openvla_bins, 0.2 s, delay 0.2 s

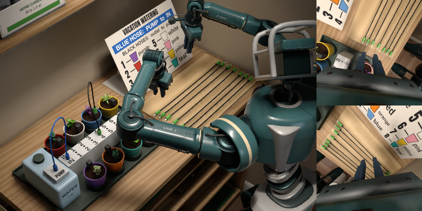R 122 -238 2078, -11 73 67, -31 -67 68, 22. L 4 -50 1939, 11 55 83, 89 31 -32, 22. Base. Camera 1488, 1 -72 -69

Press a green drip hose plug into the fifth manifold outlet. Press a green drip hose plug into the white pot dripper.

128 128 128 128 128 128 50 128 128 128 128 128 128 50 128 128 125
